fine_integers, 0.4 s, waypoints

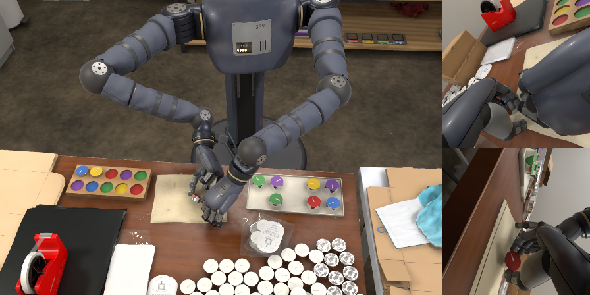R 561 -213 28, 64 -58 -51, 67 74 0, 31, tips 15 22 124, 24 69 125, 6 69 125, -10 43 57, -22 41 52. L 613 -164 16, 0 0 -100, -49 87 0, 26, tips 15 -27 125, 21 -67 125, 4 -67 125, -12 -68 122, -28 -70 110. Base. Camera 1263 -165 1032, -66 2 -76, 10 99 -5
56144,-21317,2816,7704,19991,-4375,3139,1505,2249,12432,2370,6927,12512,606,6850,12503,-993,4265,5713,-2198,4148,5198,61329,-16435,1636,-7952,30391,-66,2559,1497,-2661,12459,2083,-6692,12541,422,-6749,12523,-1238,-6776,12182,-2778,-6980,10951,0,0,0

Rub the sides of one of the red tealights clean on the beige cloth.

55311,-22266,2753,7711,20012,-4364,1649,1601,3024,12325,2350,6533,12426,605,6647,12475,-1000,4270,5707,-2108,4075,5161,61300,-16419,1525,-7952,30403,-39,1718,1493,-3216,12458,2080,-6265,12536,422,-6299,12523,-1238,-6276,12182,-2777,-6480,10951,-6,0,1
